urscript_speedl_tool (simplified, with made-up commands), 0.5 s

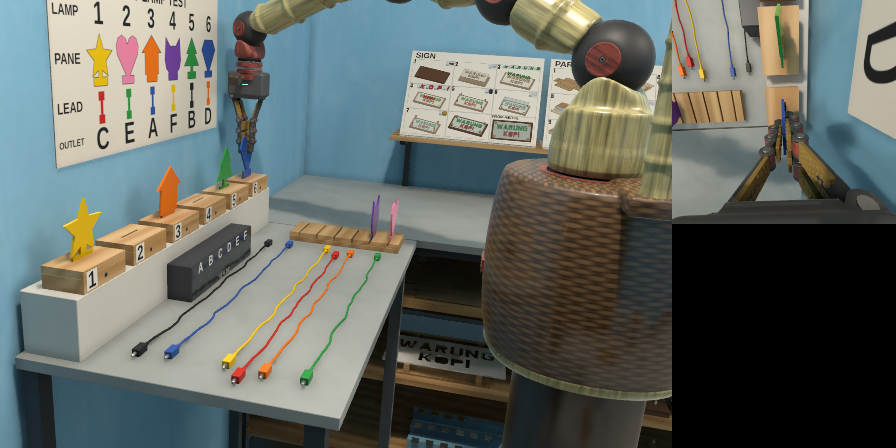R -206 255 1581, -1 100 1, -97 -1 24, 3. Base. Camera 471, 2 27 96, 100 -6 0

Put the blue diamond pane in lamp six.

speedl(in_tool([0.000, 0.004, 0.011, 0.00, 0.00, 0.00]), a=5)
rq_move(255)
set_base([0.000, 0.000, 0.000])
